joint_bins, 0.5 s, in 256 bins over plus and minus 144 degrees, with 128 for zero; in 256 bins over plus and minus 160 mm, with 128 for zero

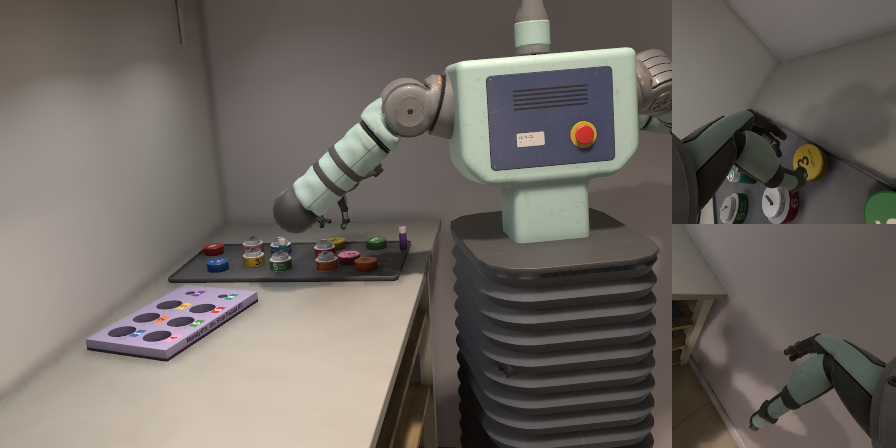R joints 53 51 -48 143 88 -135 132, 379 -137 163, -1 0 -100, 100 0 -1, 81, tips 13 -10 103, 18 89 104, 3 90 105. L joints 9 51 -12 126 62 -131 129, 396 384 63, 0 1 -100, -60 -80 -1, 34, tips 15 -12 102, 14 -73 105, 4 -44 88. Torso joints 255. Base. Camera -1452 464 544, 97 -5 -25, -7 -99 -8

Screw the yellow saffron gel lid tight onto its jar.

128 128 128 128 128 128 128 255 128 128 128 128 128 128 128 128 128 128 128 128 128 128 128 128 255 126 135 126 129 124 126 129 111 129 128 128 128 128
